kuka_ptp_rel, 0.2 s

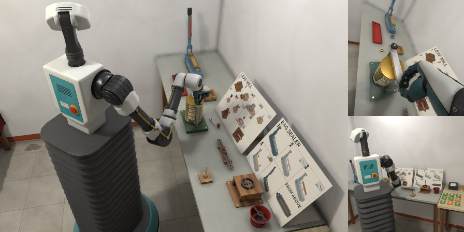R joints 17 19 112 19 -91 5, 497 -306 221, 0 0 -100, 100 4 0, 23, tips 14 28 124, 24 65 126, 6 66 125, -10 40 63, -21 39 57. Torso joints 429. Base. Camera -682 -882 1215, 65 40 -65, 53 -85 0

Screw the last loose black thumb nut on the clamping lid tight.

PTP_REL {A1 1.95, A2 -9.22, A3 -3.26, A4 -21.17, A5 -2.27, A6 12.76}
GRIP(7.6)
SET_index({index_x 0.0, index_y -1.6, index_z -0.2})
SET_ring({ring_x 0.0, ring_y 0.0, ring_z -1.7})
SET_little({little_x 0.5, little_y 1.1, little_z -2.3})
